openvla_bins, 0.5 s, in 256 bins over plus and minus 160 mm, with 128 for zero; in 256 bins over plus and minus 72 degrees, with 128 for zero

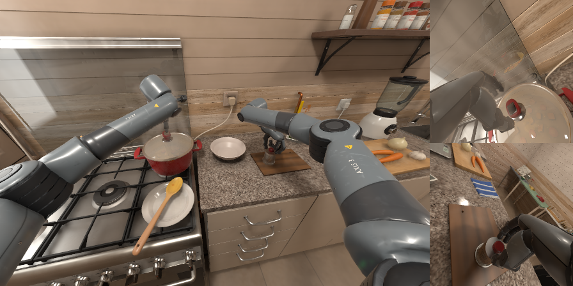R 284 27 714, 0 83 56, 81 33 -48, 37, tips 17 20 124, 26 73 125, 6 74 124, -13 41 62. L -228 -85 650, -6 76 64, 44 60 -67, 62, tips 17 -7 124, 27 -86 125, 6 -86 125, -16 -86 121. Base. Head -15 34. Camera 520, 0 -83 -56

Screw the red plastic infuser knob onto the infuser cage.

130 129 128 128 61 82 96 128 128 128 128 128 128 128 128 128 128 128 129 128 128 128 128 128 128 165 128 128 128 128 128 128 128 128 128 128 128 128 128 128 128 128 128
